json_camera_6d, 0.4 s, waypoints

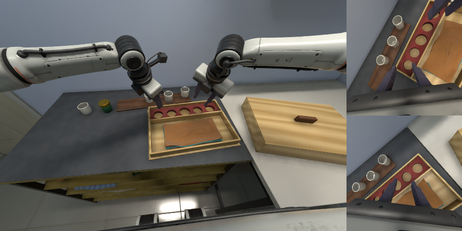R 131 -75 538, -4 33 94, 77 62 -18, 50. L -82 -65 528, 9 34 94, 70 65 -31, 55. Base. Camera 472, 0 -67 -74
{"right": {"position": [0.131, -0.075, 0.538], "rotation": [0.643, -0.714, 0.278, 0.765, 0.618, -0.180], "gripper": 0.050}, "left": {"position": [-0.082, -0.065, 0.528], "rotation": [0.711, -0.681, 0.175, 0.697, 0.648, -0.306], "gripper": 0.055}, "base": [0.000, 0.000, 0.000]}

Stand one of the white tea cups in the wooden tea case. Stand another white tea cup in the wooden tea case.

{"right": {"position": [0.096, -0.148, 0.603], "rotation": [0.217, -0.941, 0.259, 0.976, 0.217, -0.029], "gripper": 0.066}, "left": {"position": [-0.128, -0.132, 0.589], "rotation": [0.400, -0.899, 0.178, 0.902, 0.353, -0.248], "gripper": 0.071}, "base": [0.000, 0.000, 0.000]}
